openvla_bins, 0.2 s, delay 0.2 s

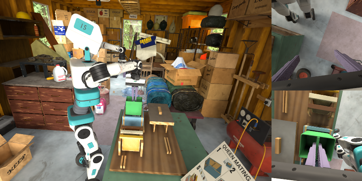R -11 70 1019, -6 92 38, -100 -6 0, 7. L -150 -173 1542, -5 93 37, -44 -36 83, 128. Base. Camera 689, 5 -93 -37

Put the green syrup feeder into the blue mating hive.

127 142 134 128 128 128 0 128 128 128 128 128 128 255 128 128 128
